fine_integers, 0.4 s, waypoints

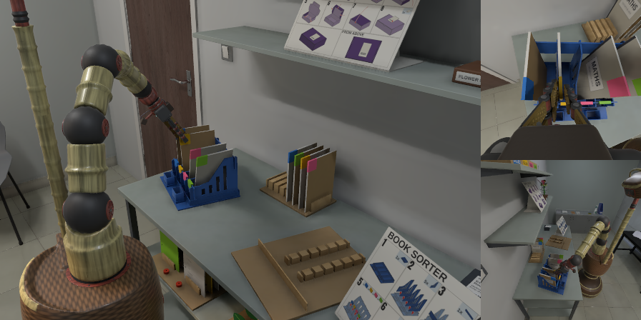R 489 537 214, 53 -10 -84, -5 -100 8, 13. Base. Camera -27 -1064 917, 40 81 -44, 90 -44 -1
48876,53716,21354,29257,-393,8485,1303,0,0,0

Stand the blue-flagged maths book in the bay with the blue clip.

49233,53185,26824,29269,-324,8475,1300,-2,-17,-2
